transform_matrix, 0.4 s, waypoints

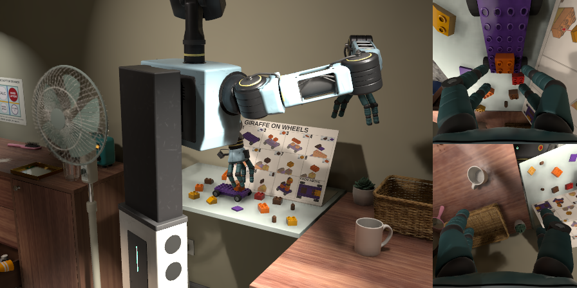R 491 -256 388, 0 0 -100, 0 100 0, 112, tips 19 -66 131, 19 66 131, -19 66 131, -19 -66 131. L 418 181 70, 5 -23 -97, 96 29 -2, 52, tips 18 34 131, 19 -34 131, -19 -33 131, -19 33 131. Base. Camera -842 -1188 721, 61 75 -26, 77 -64 0
right matrix: -1.000 0.000 -0.002 0.491 0.000 1.000 0.000 -0.256 0.002 0.000 -1.000 0.388; gripper: 0.112; thumb: 0.019 -0.066 0.131; index: 0.019 0.066 0.131; middle: -0.019 0.066 0.131; ring: -0.019 -0.066 0.131
left matrix: -0.282 0.958 0.050 0.418 0.930 0.286 -0.232 0.181 -0.237 -0.019 -0.971 0.070; gripper: 0.052; thumb: 0.018 0.034 0.131; index: 0.019 -0.034 0.131; middle: -0.019 -0.033 0.131; ring: -0.019 0.033 0.131
base: 0.000 0.000 0.000

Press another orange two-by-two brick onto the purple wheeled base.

right matrix: -1.000 0.001 -0.001 0.491 0.001 1.000 0.000 -0.256 0.001 0.000 -1.000 0.388
left matrix: 0.174 0.982 -0.067 0.388 0.942 -0.186 -0.281 0.242 -0.288 -0.014 -0.957 0.080; thumb: 0.018 0.035 0.131
